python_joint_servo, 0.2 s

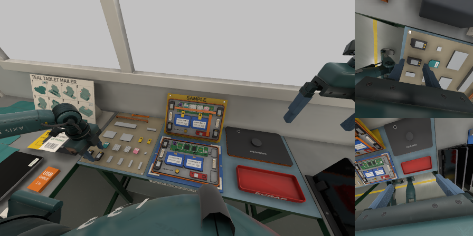R joints 119 59 -95 113 -68 102 -125, 386 -255 1058, 0 0 -100, 0 -100 0, 110. L joints 94 88 -116 118 -101 71 -58, 328 408 792, 0 1 -100, 100 0 0, 48. Torso joints 336. Base. Head 12 43. Camera 110 17 1269, 71 15 -69, 21 -98 0
right.servo_j([2.079, 1.031, -1.664, 1.968, -1.194, 1.783, -2.176])
right.gripper.move(0.110)
left.servo_j([1.632, 1.538, -2.020, 2.060, -1.763, 1.236, -1.013])
left.gripper.move(0.048)
torso.move(0.336)
base.move(0.000, 0.000, 0.000)
head.move(0.209, 0.758)

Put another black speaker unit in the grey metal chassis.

left.servo_j([1.621, 1.529, -2.026, 2.055, -1.770, 1.219, -1.007])
